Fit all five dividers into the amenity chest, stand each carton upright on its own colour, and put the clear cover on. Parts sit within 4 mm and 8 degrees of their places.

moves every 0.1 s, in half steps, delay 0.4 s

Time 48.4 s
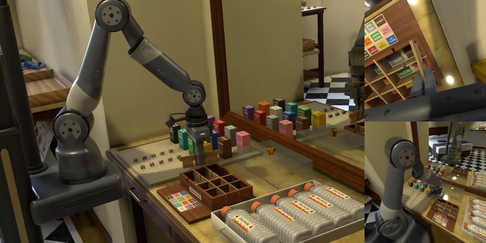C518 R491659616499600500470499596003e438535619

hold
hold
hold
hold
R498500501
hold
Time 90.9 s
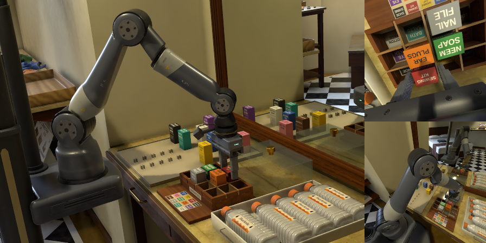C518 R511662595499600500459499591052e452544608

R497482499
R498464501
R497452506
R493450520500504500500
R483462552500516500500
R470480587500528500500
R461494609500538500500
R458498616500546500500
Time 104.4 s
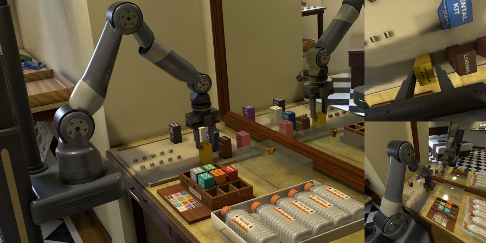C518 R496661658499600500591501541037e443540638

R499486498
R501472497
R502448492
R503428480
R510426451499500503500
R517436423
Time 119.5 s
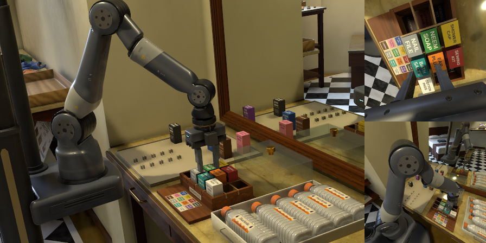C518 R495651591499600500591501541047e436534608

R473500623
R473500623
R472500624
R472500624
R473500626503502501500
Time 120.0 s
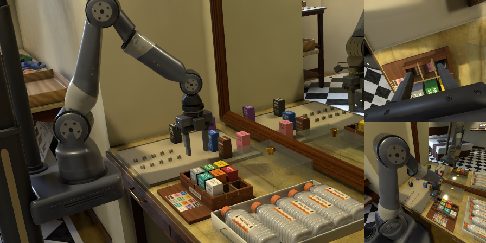C518 R488651625499600499591501541052e431531622

R474500625
R475500622
R473500626
R474500625
R474500625
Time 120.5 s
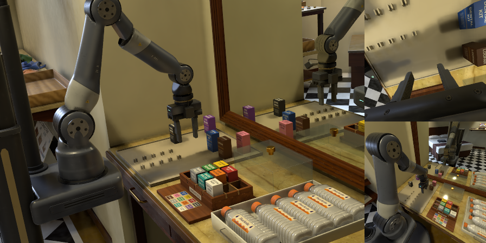C518 R481651659499600499591501541052e428532635

R473500623
R474502621
R478504607
R482506580
R489506547
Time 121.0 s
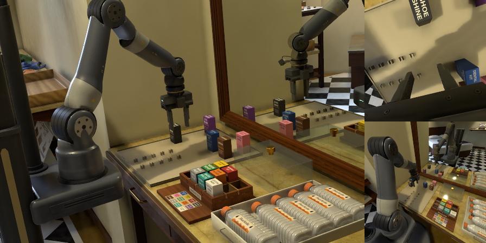C518 R474651692499600499591501541052e428536650

R497502520
R498500505
hold
hold
R501498497
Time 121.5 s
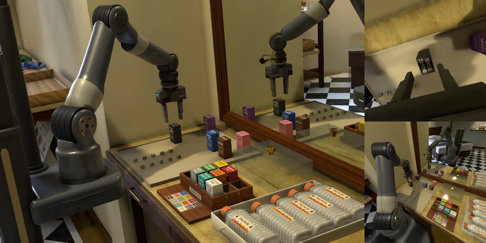C518 R469653717499600499591501541052e428543664

hold
R503498496
R502498495
hold
hold
hold
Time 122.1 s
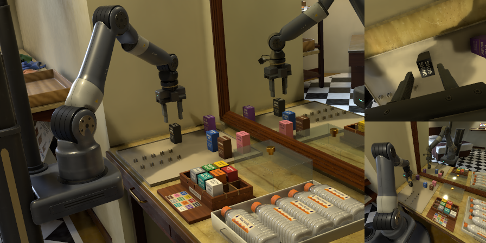C518 R469653718499600499591501541052e429544665

R501506497
R502516499
R502532499
R501540497500498500500
R499532498
R499520498500500500476
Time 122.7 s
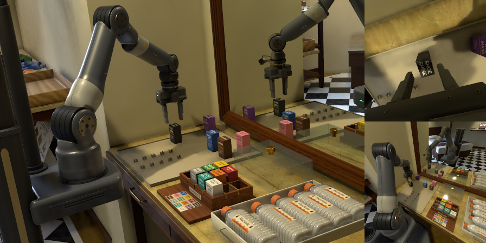C518 R470654718499600499591501541052e429544664

R499512498
hold
R499500498
hold
hold
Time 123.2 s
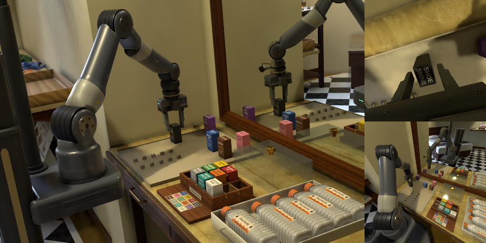C518 R470662718499600499591501541047e431547668

R499496498
R499484498
R501466497
R505438488
R510414472
R521416441
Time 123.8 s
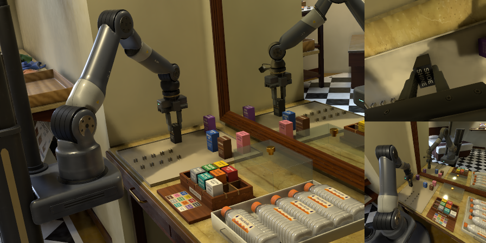C518 R470662718499600499591501541032e431548668

R531434410
R539458391
R543478381
R544492379
R545496376
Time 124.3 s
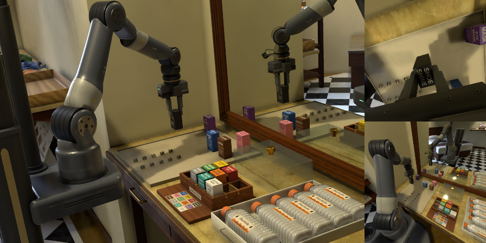C518 R473644709499600499591501541032e427540658

R544498379499500498500
R544500379
R545500378
R545500378
R544500379
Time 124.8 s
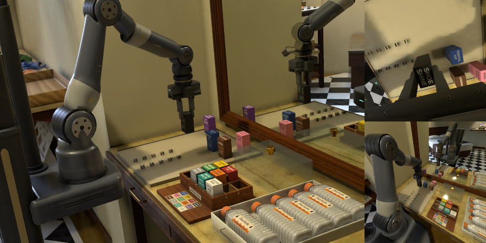C518 R484640677499600500591501541032e427532641

R544500379
R545500378
R545500381
R545500381
R545500378
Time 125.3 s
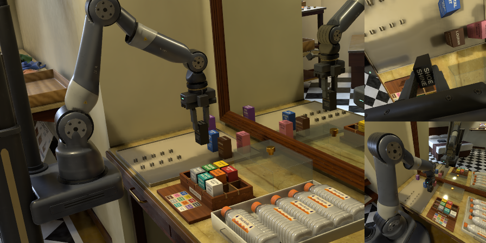C518 R495640644499600500591501541032e429531629

R544500379
R545500381
R545502385
R539504395
R528506421
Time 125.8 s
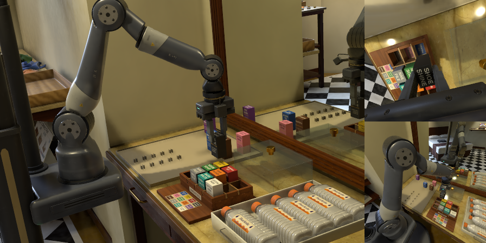C518 R507640611499600501591501541032e436534617

R517508452
R506506478
R502500495
hold
hold
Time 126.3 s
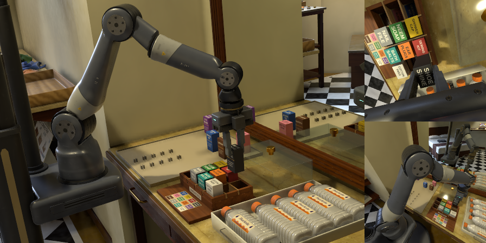C518 R516641585499600501591501541032e445540605

hold
hold
R497500504
hold
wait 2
R498516501
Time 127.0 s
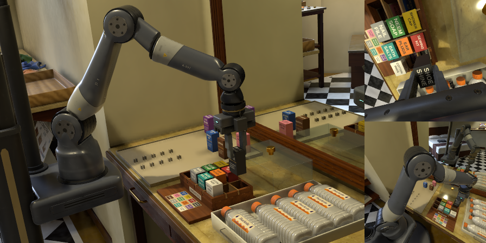C518 R516641583499600500591501541032e447541604

R499532498
R499540498
R500540500
R498540501
R498536501
R497532499
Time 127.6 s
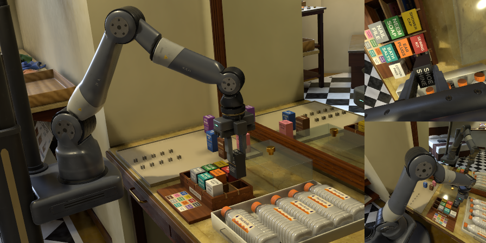C518 R516645584499600500591501541032e448542604

R498532501
R500526500
R500522500
R499516498
R498510501500500500510
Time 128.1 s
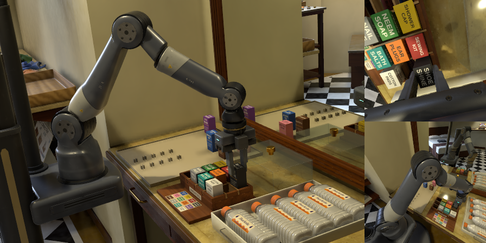C518 R516656584499600500591501541032e452546603

R498502501
hold
hold
hold
hold
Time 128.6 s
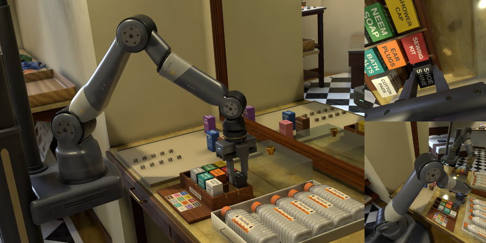C518 R516662584499600500591501541032e455548602

hold
R498482501
R498466501
R499456510
R499456523
R497468558
R496484593500500500509
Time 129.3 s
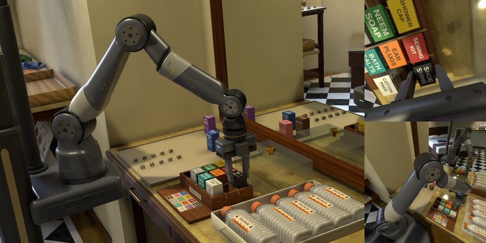C518 R516659584499600500591501541042e454548602

R494496615
R493498622
R492500625
R492498625
R492500625
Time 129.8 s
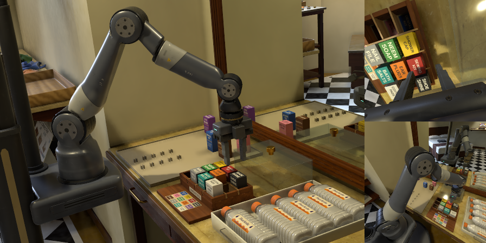C518 R516651599499600500591501541049e450543609

R494500624
R493500622
R494498624
R495498616
R493502601
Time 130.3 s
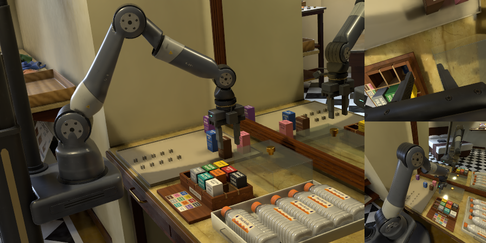C518 R515651633499600499591501541051e449541624

R495506571
R498508538
R499506514
hold
hold
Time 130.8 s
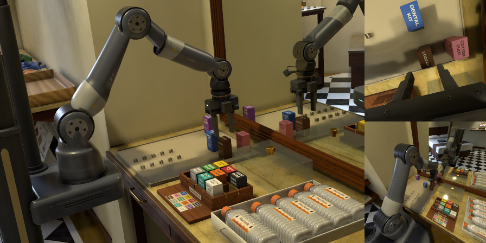C518 R514652663499600499591501541051e449544639

hold
hold
hold
R500498496
hold
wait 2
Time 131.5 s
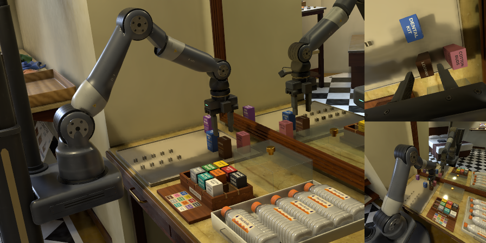C518 R514653666499600499591501541051e450546641

R499506498
R499516498
R498532496
R498540496
R499532498
R499520498500500500477
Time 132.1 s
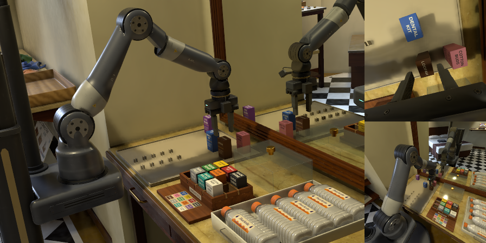C518 R514654666499600500591501541051e450546641

R499512498
hold
R497500499
hold
hold
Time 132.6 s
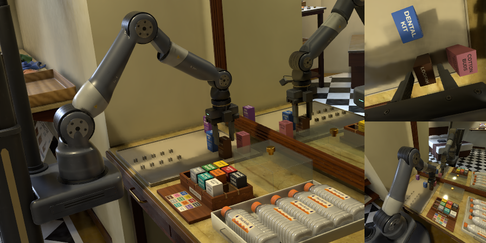C518 R514662666499600499591501541051e454549642

R500496500
R500486500
R499470498
R495446491
R490428481
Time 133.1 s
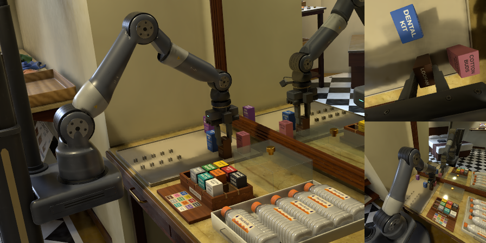C518 R514663666499600499591501541032e454549643

R475426457
R460434431
R450452411
R445472402
R443488399
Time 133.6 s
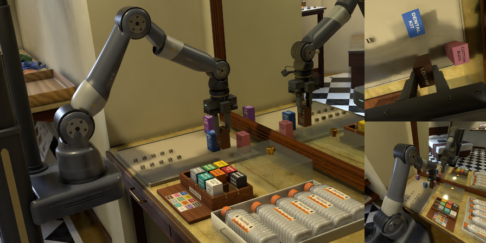C518 R512650663499600500591501541032e449544640

R442496397
R442500397
R444500401
R446500404
R452498415
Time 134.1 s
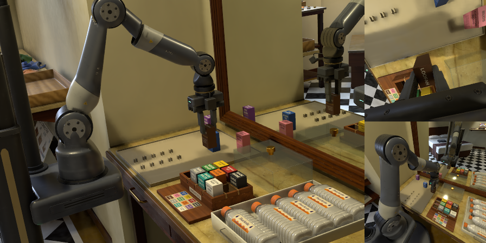C518 R498641638499600500591501541032e433533627

R467498438
R479500461
R491500482
R497500495
hold
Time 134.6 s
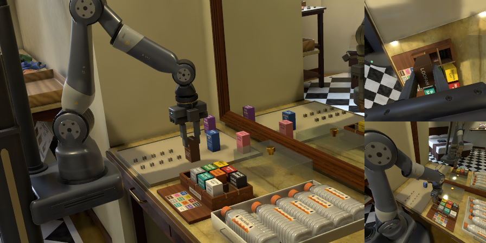C518 R484641614499600500591500541032e421528618

hold
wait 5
R501516502
R503534501
R502542499
R500542500
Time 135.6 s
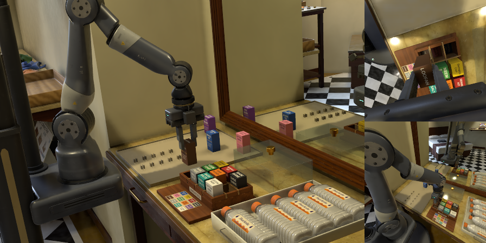C518 R482642611499600500591501541032e419527617

R500540500
R500536500
R497534499
R497532499
R500528500
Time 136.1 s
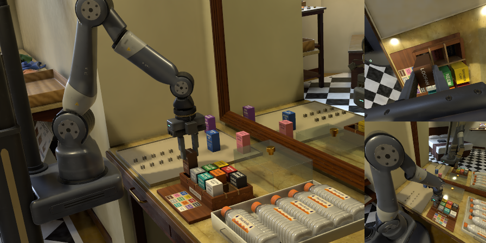C518 R482651611499600500591501541032e426529616

R500522500
R500516500
R500510500500500500510
hold
R500498500
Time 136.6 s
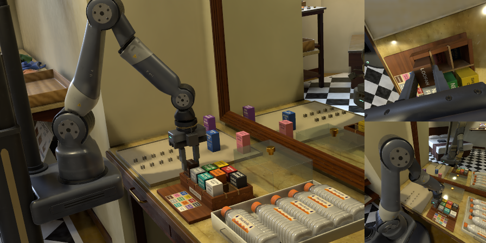C518 R482660611499600500591501541032e433532616

hold
hold
hold
hold
hold
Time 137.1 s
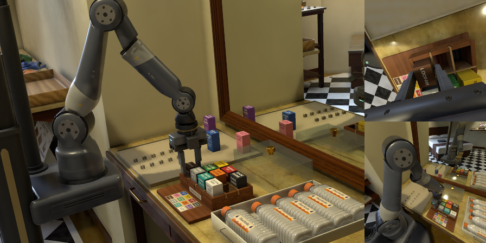C518 R482662611499600500591501541042e435533615

R499486498
R498470501
R502460512
R509458529
R516468559
R525480589500500500510
R528492603
R531498608
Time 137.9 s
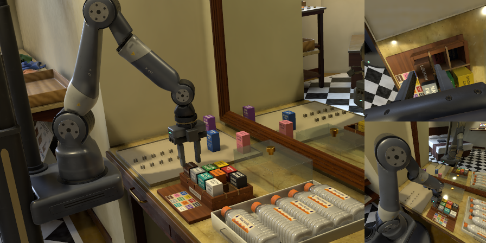C518 R482655613499600500591501541042e431531616

R531500613
R531502613
R532502610
R532500610
R530500611
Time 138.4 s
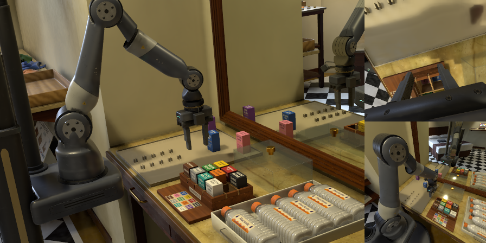C518 R490651638499600499591501541052e432532625

R530502606
R529502600502498499500
R526502590
R517506566
R509508538
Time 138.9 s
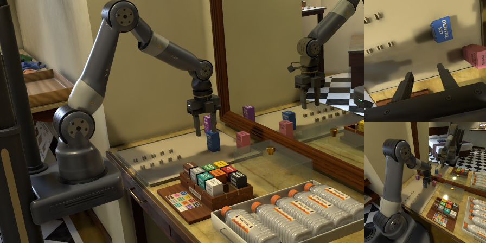C518 R499651668499600499591501541052e440538639

R504502516
hold
hold
hold
hold
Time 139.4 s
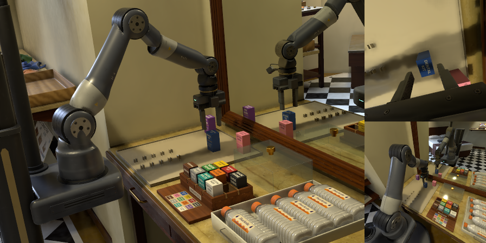C518 R505653686499600499591501542052e446546650

hold
R500498496
hold
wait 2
R499508498
R498518496
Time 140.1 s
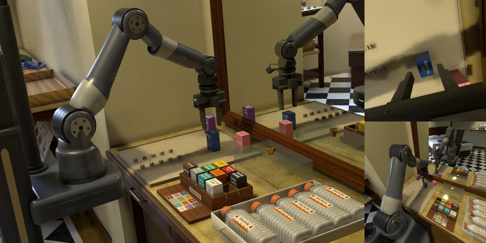C518 R505653686500600499591501542052e446546650

R498532496500502500500
R499538498
R499534498
R499522498500500500476
R499510498
R500504500
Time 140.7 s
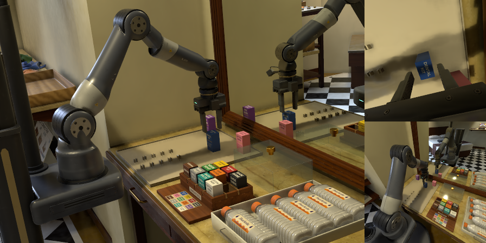C518 R505657686500600499591501541052e447548651

hold
hold
R499498498
R499496498
R499484498
